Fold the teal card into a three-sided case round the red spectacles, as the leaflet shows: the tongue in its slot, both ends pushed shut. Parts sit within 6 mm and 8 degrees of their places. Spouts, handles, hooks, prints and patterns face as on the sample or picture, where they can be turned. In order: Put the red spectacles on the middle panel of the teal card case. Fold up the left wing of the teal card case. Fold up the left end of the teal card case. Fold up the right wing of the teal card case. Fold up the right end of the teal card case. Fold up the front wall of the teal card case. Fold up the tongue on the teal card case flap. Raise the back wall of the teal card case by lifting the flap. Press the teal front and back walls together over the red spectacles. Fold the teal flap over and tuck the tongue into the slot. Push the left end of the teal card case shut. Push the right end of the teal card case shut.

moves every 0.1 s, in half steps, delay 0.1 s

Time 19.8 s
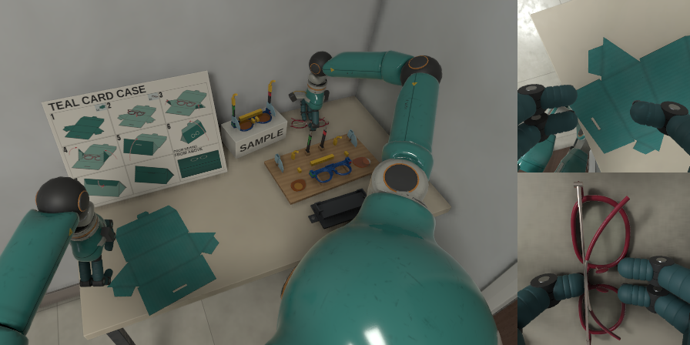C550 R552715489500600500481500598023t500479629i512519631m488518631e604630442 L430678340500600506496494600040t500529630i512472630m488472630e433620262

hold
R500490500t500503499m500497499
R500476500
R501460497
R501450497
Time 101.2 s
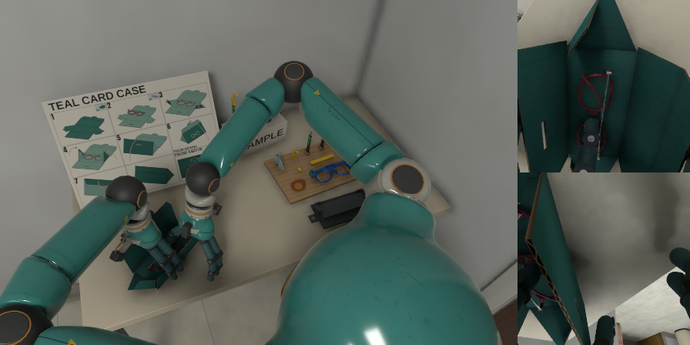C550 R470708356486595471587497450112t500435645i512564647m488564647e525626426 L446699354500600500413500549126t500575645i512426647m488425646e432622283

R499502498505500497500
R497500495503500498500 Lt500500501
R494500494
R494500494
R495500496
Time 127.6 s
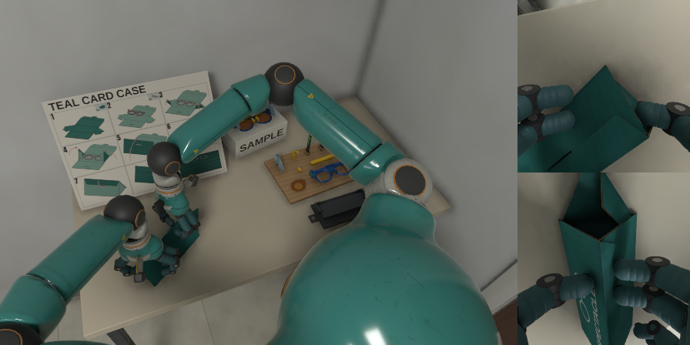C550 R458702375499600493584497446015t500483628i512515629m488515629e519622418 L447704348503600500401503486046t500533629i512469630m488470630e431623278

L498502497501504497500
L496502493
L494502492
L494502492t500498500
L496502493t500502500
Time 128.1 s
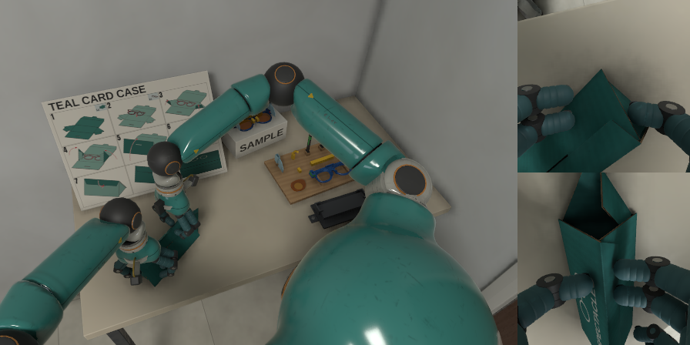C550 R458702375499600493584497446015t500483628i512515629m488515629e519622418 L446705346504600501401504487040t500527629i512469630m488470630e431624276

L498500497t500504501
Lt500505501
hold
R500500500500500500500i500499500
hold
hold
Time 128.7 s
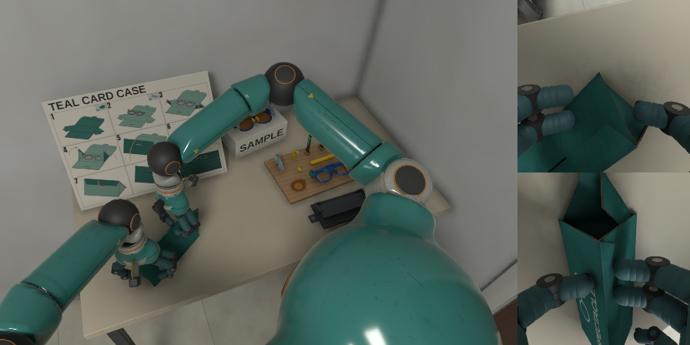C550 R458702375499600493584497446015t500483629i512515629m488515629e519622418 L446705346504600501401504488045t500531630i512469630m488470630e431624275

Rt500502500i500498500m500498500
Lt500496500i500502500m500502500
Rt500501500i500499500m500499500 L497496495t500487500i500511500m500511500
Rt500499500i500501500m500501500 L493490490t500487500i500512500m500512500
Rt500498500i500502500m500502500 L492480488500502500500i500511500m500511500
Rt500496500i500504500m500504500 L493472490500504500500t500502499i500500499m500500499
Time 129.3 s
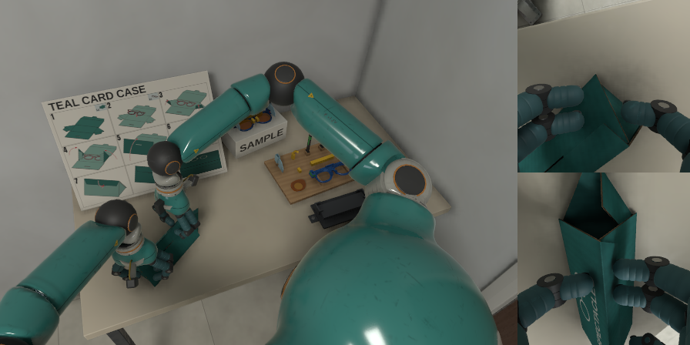C550 R458702375499600493584497446015t500483629i512515630m488515629e519622418 L445703344504600501401504488025t500520630i512479630m488479631e431623274

Rt500495500i500505500m500505500 L495468496501510502500t500506500i500501500m500501500
R499498498t500488500i500513500m500513500 L497464502503518501500t500501500i500503500m500502500
R499494498t500489501i500512501m500512501 L498468511502526499500t500497500
R498492501m500510501 L499474517502532499500t500498499i500500501m500501500
R499486503t500496501 L500480522504534499500t500496498i500502499m500503499
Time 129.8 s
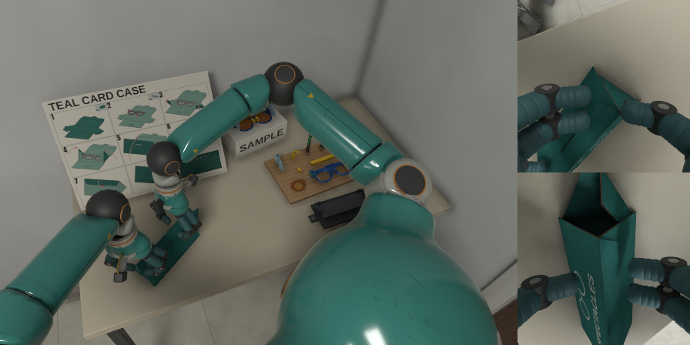C550 R458701375499600493584497446039t500471630i512528630m488527630e519622418 L443694345504600501400504504021t500521630i512483630m488482630e432621271

R499478503 L500486522504534499500t500500499i500501500m500501500
R502472503499502498500t500499499 L501492523504536499500t500497499i500503499m500502499
R506470506499506498500t500500499 L504500524504536499500t500495498i500505498m500504498
R511472512502514499500 L505506526504534499500t500500501i500500501m500500501e501500519
R517478518502520499500 L504510524503532501500t500500502m500499501
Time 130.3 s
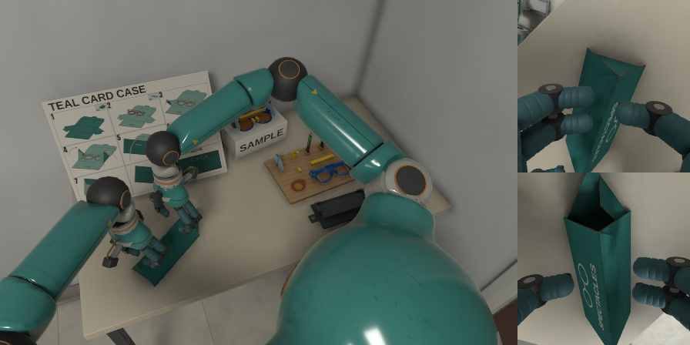C550 R458695376499600493582497443045t500468629i512530630m488530631e521619419 L444692351505600504407504536014t500517627i512486629m488485629e431621275

R524488522501526497500 L503514519503526501500t500501502
R528496527502530496500 L503520515503520501500
R529500529502534496500 L501524509503512501500i500499500
R530502530502534496500 L502526503502506499500
R529506529502534496500 L501526502
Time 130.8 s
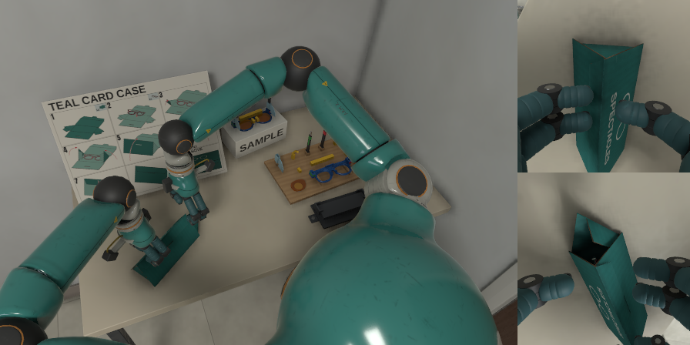C550 R466693384500600495562496421045t500468629i512530630m488530631e529614424 L445698355506600505415502553017t500518629i512484631m488484630e431624280

R527512526501534497500 L500524500
R525524519501532497500 L500520500
R522538514502528496500 L500516500
R516552509502524496500e498510504 L500514500
R508560504501520497500e490514499
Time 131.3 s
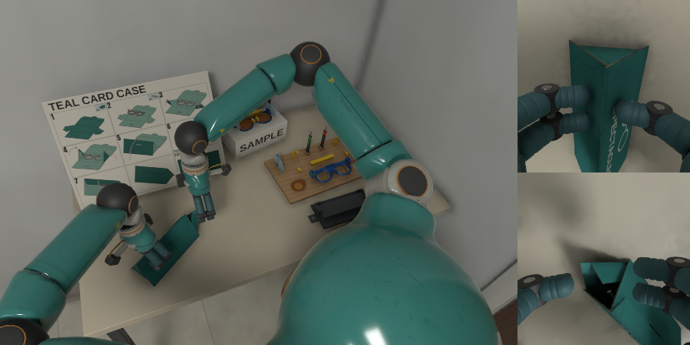C550 R472699388500600497539497408045t500468629i512530630m488530631e533615427 L445701355506600505416502554019t500518629i512482631m488483630e430626280

R506558501501512497500 L499512498t500500501i500501500
R503550501502506499500 Lt500498499i500502499m500502499
R500530500 Lt500497499i500503499m500503499
hold
hold
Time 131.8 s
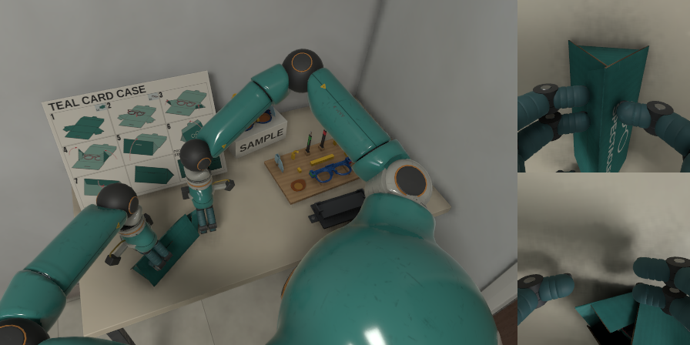C550 R473711389501600498532497405045t500468629i512530630m488530631e530619427 L445701355506600505416502554020t500519628i512482630m488482630e430626280

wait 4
R498500501
hold
R498500501
hold
hold
R498498497500496500500
R496498493500492500500
R491500482500492500500
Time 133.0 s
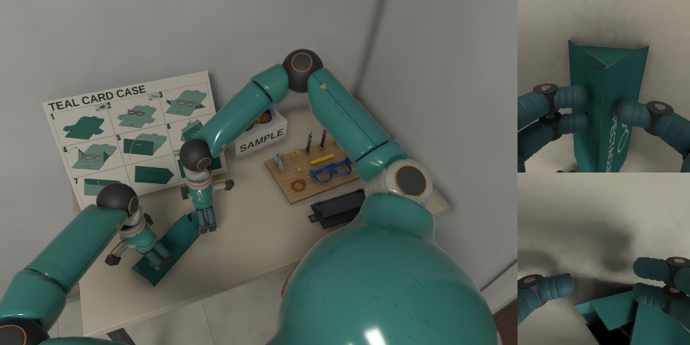C550 R473710388501600498534497406045t500468629i512530630m488530631e530619427 L445701355506600505416502554020t500519628i512482630m488482630e430626280

R485502474
R484498472
R488494479
R489490483
R490492485
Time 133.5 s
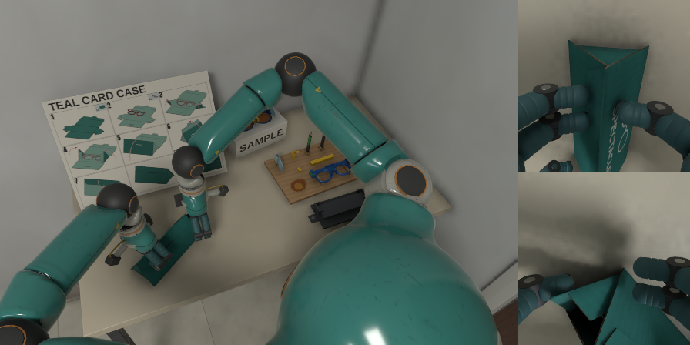C550 R470709382501600498536497407045t500468629i512530630m488530631e525619423 L445701355506600505416502554020t500519628i512482630m488482630e430626280

R492494484
R492496484
R490498485
R490502485
R493502490
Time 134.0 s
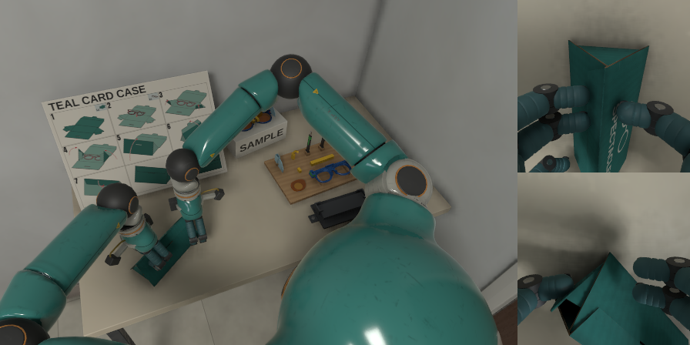C550 R467708378501600498536498407045t500468629i512530630m488530631e522619420 L445701355506600505416502554020t500519628i512482630m488482630e430626280

Rt500501500
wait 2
R499498498
R499496498
R499494498t500502500
R496492498t500502500
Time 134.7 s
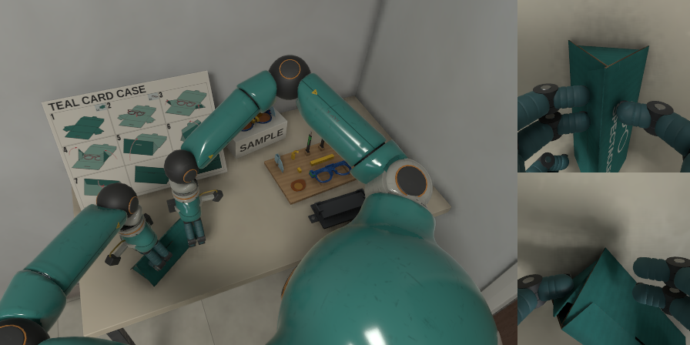C550 R467707377501600498536497407045t500467630i512530630m488530631e522618420 L445701355506600505416502554020t500519628i512482630m488482630e430626280

R495494496
R496496493
R496496493500500500500t500502499
R497498495
R495500496t500503499
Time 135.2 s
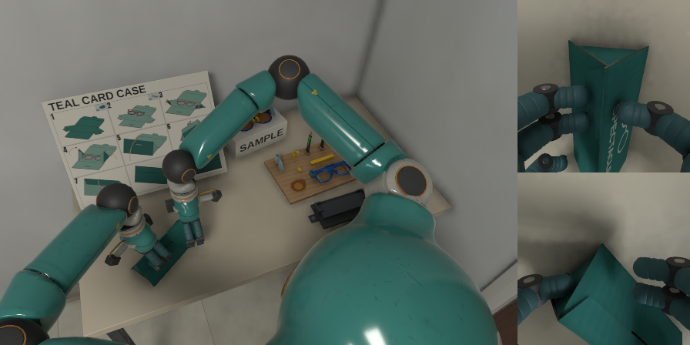C550 R466706376501600497536497407045t500468630i512530630m488530631e522618419 L445701355506600505416502554020t500519628i512482630m488482630e430626280

R494500494
hold
Rt500503498 L500510500500500500500
hold
Rt500504498
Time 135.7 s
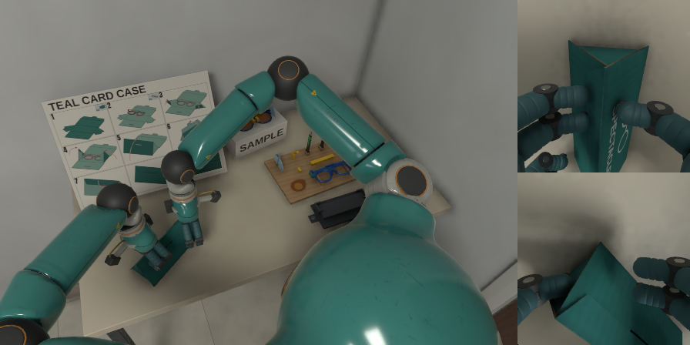C550 R466707376501600497535497406045t500467630i512530630m488530631e521618418 L445701355506600505416502554020t500519628i512482630m488482630e430626280

Rt500504498
R500500500
R502502503
R504502507t500504498
R505502511
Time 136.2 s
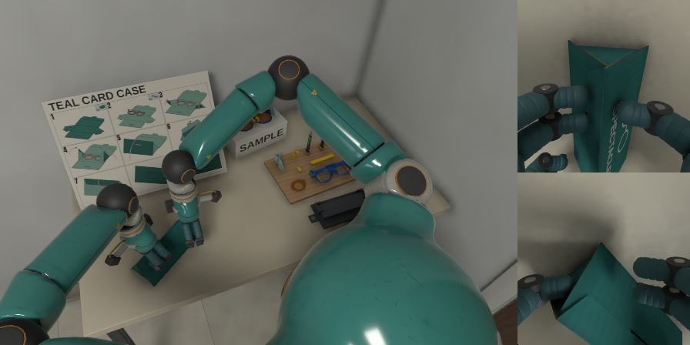C550 R467707377501600497536497407043t500470629i512530630m488530631e522618419 L445701355506600506416502554020t500519628i512482630m488482630e430626280

R506500513t500501500
R506498513t500498501
hold
hold
hold
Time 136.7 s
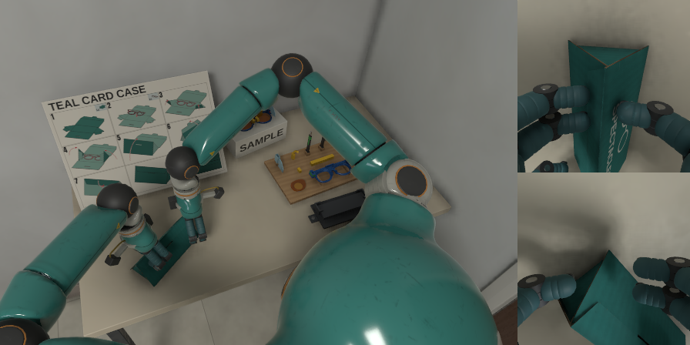C550 R468706379501600497536497407043t500469629i512530630m488530631e523618421 L445701355506600506416502554020t500519628i512482630m488482630e430626280

hold
Rt500499500 L498500501
hold
hold
L500502500
L500500500
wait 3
R501500502
R503500505t500496505i500509509m500509509 Lt500499500i500501500m500501500
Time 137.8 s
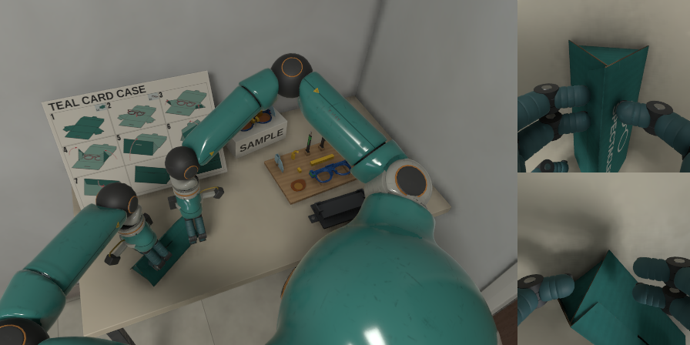C550 R468706379501600497536497407044t500469629i512530630m488530631e523618421 L445701356506600505416502554019t500518629i512482631m488483630e430626280

R506500508t500489513i500516516m500516516 Lt500501500i500499500m500499500
R507498510t500479515i500521514m500521514 Lt500502500i500498500m500498500
R507494510t500482511 Lt500503500i500497500m500497500
R508486512i500509502m500508502 L502500499t500509500i500491500m500490500
R508480512 L502498499t500515504i500483506m500483506
